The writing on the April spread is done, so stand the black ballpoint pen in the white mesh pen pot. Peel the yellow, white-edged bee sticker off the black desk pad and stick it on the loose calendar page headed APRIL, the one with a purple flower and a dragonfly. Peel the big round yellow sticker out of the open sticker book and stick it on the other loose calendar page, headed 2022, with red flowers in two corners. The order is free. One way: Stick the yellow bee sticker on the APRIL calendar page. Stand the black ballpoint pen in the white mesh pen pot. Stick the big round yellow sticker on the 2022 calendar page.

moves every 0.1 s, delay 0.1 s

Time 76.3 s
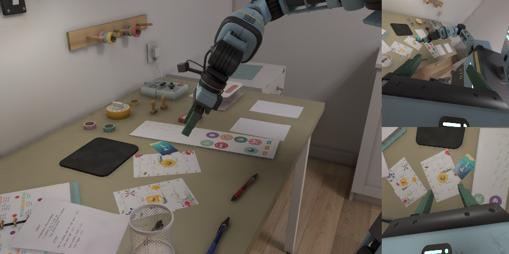C525 R493608480454589502504500600060e556533541 L547490371491546588587460529110e588525292

hold
hold
hold
hold
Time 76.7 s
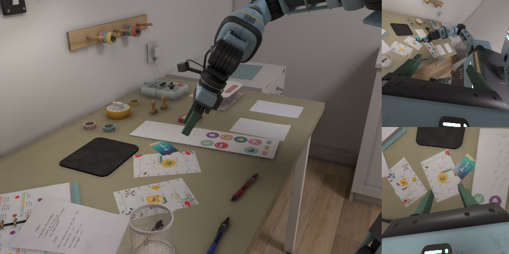C525 R493608480454589502504500600060e556533541 L547490371491546588587460529110e588525292

hold
hold
hold
hold
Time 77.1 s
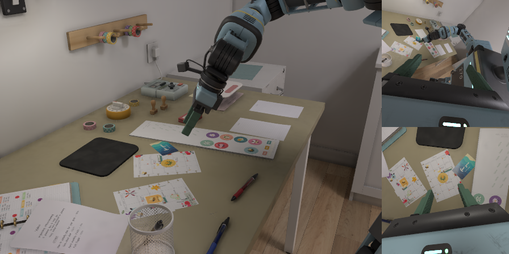C525 R493608480454589502504500600060e556533541 L547490371491546588587460529110e588525292

done
